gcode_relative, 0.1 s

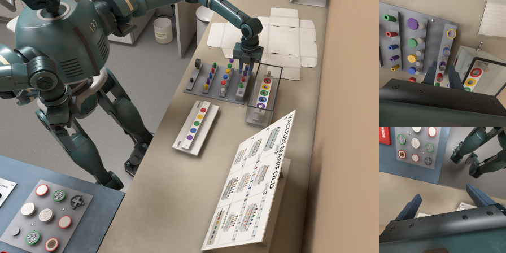R 300 -207 308, 0 -1 -100, -74 68 -1, 110. L 451 488 95, -1 0 -100, 94 35 -1, 28. Base. Camera 908 -399 992, -41 46 -79, 78 62 -4

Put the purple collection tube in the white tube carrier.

T2 G91 G1 X0.0 Y-0.3 Z-1.2
